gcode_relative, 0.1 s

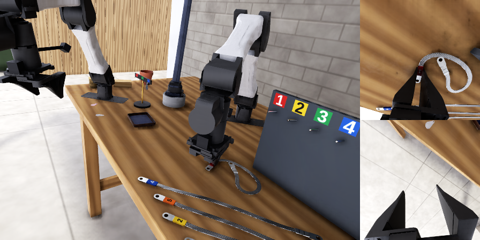R 399 -293 124, -8 4 -100, -1 100 4, 75. L 414 208 12, -1 0 -100, 39 92 0, 12. Camera 966 189 367, -90 -14 -41, -20 98 9

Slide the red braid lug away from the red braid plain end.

T1 G91 G1 X0.8 Y-0.6 Z-0.3 A-0.1 B-0.2 C1.8 S75.0
T2 G91 G1 X-2.0 Y-3.7 Z0.2 A0.1 B0.2 C0.9 S9.1
